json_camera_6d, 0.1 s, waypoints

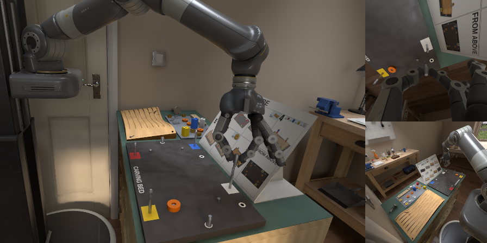R 146 87 589, -6 99 15, 99 7 -8, 10, tips 0 -18 176, 30 105 171, 0 15 178, -30 105 171. Base. Camera 407, 9 -94 -32
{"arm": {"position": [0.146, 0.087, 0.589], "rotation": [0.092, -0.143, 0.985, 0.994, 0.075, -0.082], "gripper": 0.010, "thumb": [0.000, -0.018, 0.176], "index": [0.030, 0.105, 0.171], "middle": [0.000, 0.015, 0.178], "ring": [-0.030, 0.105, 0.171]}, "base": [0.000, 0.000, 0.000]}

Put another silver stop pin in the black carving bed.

{"arm": {"position": [0.165, 0.115, 0.565], "rotation": [0.140, -0.126, 0.982, 0.988, 0.081, -0.131], "gripper": 0.000, "thumb": [0.000, -0.013, 0.174], "index": [0.030, 0.105, 0.171], "middle": [0.000, 0.008, 0.175], "ring": [-0.030, 0.105, 0.171]}, "base": [0.000, 0.000, 0.000]}
